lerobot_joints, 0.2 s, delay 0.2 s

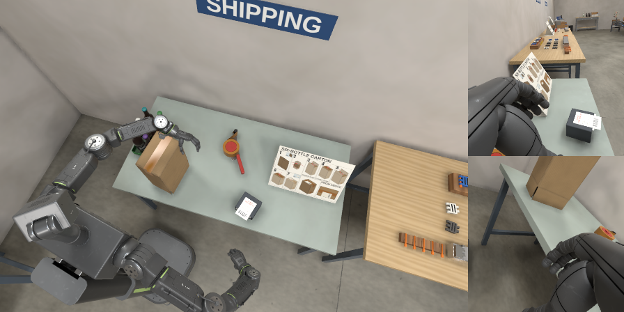R joints -40 74 -5 71 149 -58 -113, 245 -494 868, -6 21 -98, 61 79 13, 53, tips 13 6 104, 18 72 105, 3 72 105, -11 72 102, -24 75 92. L joints 82 11 -87 50 136 -56 -25, 592 -82 1141, -44 -45 -78, -57 81 -15, 64, tips 12 -1 105, 18 -78 105, 3 -77 105, -10 -78 102, -23 -79 90. Torso joints 865. Base. Camera 180 -531 2370, 36 18 -91, 45 -89 0
{"right_j1.pos": -39.8, "right_j2.pos": 74.1, "right_j3.pos": -5.3, "right_j4.pos": 71.5, "right_j5.pos": 149.3, "right_j6.pos": -58.1, "right_j7.pos": -112.8, "right_grip.pos": 66, "right_thumb_x.pos": 12.7, "right_thumb_y.pos": 6.3, "right_thumb_z.pos": 104.4, "right_index_x.pos": 17.8, "right_index_y.pos": 72.0, "right_index_z.pos": 105.2, "right_middle_x.pos": 3.5, "right_middle_y.pos": 71.8, "right_middle_z.pos": 105.1, "right_ring_x.pos": -10.6, "right_ring_y.pos": 72.1, "right_ring_z.pos": 102.1, "right_little_x.pos": -23.6, "right_little_y.pos": 74.5, "right_little_z.pos": 91.7, "left_j1.pos": 81.6, "left_j2.pos": 11.1, "left_j3.pos": -86.6, "left_j4.pos": 49.6, "left_j5.pos": 136.0, "left_j6.pos": -55.9, "left_j7.pos": -24.8, "left_grip.pos": 79, "left_thumb_x.pos": 12.1, "left_thumb_y.pos": -1.3, "left_thumb_z.pos": 104.5, "left_index_x.pos": 18.0, "left_index_y.pos": -77.6, "left_index_z.pos": 105.3, "left_middle_x.pos": 3.1, "left_middle_y.pos": -77.4, "left_middle_z.pos": 105.2, "left_ring_x.pos": -10.5, "left_ring_y.pos": -78.0, "left_ring_z.pos": 102.0, "left_little_x.pos": -23.5, "left_little_y.pos": -79.0, "left_little_z.pos": 90.3, "t1.pos": 865.2, "forward.pos": 0.0, "left.pos": 0.0, "turn_left.pos": 0.0}

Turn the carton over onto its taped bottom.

{"right_j1.pos": -39.8, "right_j2.pos": 74.1, "right_j3.pos": -5.3, "right_j4.pos": 71.5, "right_j5.pos": 149.3, "right_j6.pos": -58.0, "right_j7.pos": -112.8, "right_grip.pos": 65, "right_thumb_x.pos": 12.7, "right_thumb_y.pos": 6.1, "right_thumb_z.pos": 104.3, "right_index_x.pos": 17.7, "right_index_y.pos": 71.5, "right_index_z.pos": 105.0, "right_middle_x.pos": 3.4, "right_middle_y.pos": 71.9, "right_middle_z.pos": 105.1, "right_ring_x.pos": -10.7, "right_ring_y.pos": 71.3, "right_ring_z.pos": 101.9, "right_little_x.pos": -23.5, "right_little_y.pos": 74.4, "right_little_z.pos": 91.7, "left_j1.pos": 81.6, "left_j2.pos": 11.1, "left_j3.pos": -86.6, "left_j4.pos": 49.6, "left_j5.pos": 136.0, "left_j6.pos": -55.9, "left_j7.pos": -24.8, "left_grip.pos": 60, "left_thumb_x.pos": 60.4, "left_thumb_y.pos": -51.7, "left_thumb_z.pos": 86.3, "left_index_x.pos": 20.6, "left_index_y.pos": -108.7, "left_index_z.pos": 92.1, "left_middle_x.pos": 3.0, "left_middle_y.pos": -109.8, "left_middle_z.pos": 99.4, "left_ring_x.pos": -12.5, "left_ring_y.pos": -97.9, "left_ring_z.pos": 97.5, "left_little_x.pos": -27.0, "left_little_y.pos": -86.6, "left_little_z.pos": 86.2, "t1.pos": 865.2, "forward.pos": 0.0, "left.pos": 0.2, "turn_left.pos": 0.0}
